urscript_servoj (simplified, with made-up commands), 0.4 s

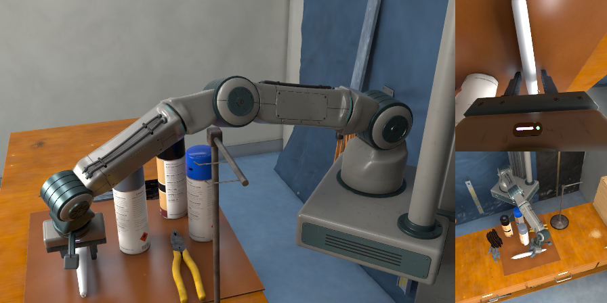R joints -47 70 22 45 -47 78 -63, 533 507 919, 31 -31 -90, 72 70 1, 42. Torso joints 576. Camera -126 1104 1575, 42 -79 -45, -89 -46 0
servoj([-0.8183, 1.2277, 0.3866, 0.7846, -0.8275, 1.3583, -1.0979])
rq_move(158)
set_torso([0.576])

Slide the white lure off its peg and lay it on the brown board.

servoj([-0.8204, 1.1967, 0.3890, 0.7809, -0.8163, 1.3920, -1.1062])
